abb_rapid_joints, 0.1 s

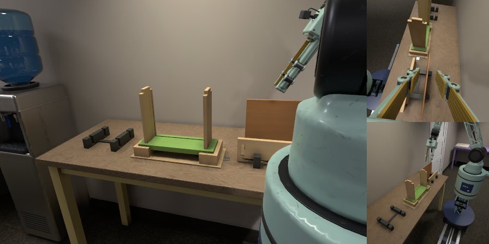R joints 103 26 131 48 41 -145, 75 -535 278, 50 0 -86, 0 -100 0, 53. Torso joints 157. Camera 168 299 431, 30 -89 -34, -95 -30 -5
MoveAbsJ [103.1,26.3,131.1,48.1,41.1,-145.3], vmax, fine, tool0;
g_MoveTo 53.1;
Set_torso [156.5];

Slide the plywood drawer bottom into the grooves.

MoveAbsJ [102.5,26.4,131.4,48.1,39.6,-144.9], vmax, fine, tool0;
